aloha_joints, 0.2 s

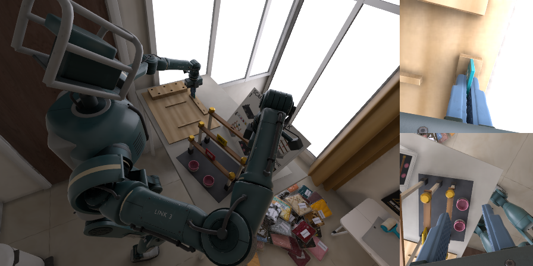R joints 117 44 -91 92 110 -106 97, 458 -218 379, 1 0 -100, -71 -70 0, 41. L joints 72 54 -88 43 -88 74 -92, 516 548 43, 0 -1 -100, 98 17 0, 3. Torso joints 396. Base. Camera 158 -492 869, 26 62 -74, 95 -31 8
[1.260, 0.948, -1.529, 0.748, -1.533, 1.298, -1.606, 0.03, 2.034, 0.763, -1.592, 1.608, 1.920, -1.850, 1.685, 0.37, 0.396, 0.000, 0.000, 0.000]

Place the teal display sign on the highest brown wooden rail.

[1.298, 0.980, -1.529, 0.804, -1.546, 1.336, -1.578, 0.00, 2.034, 0.763, -1.592, 1.609, 1.920, -1.850, 1.685, 0.37, 0.396, 0.000, 0.000, 0.000]
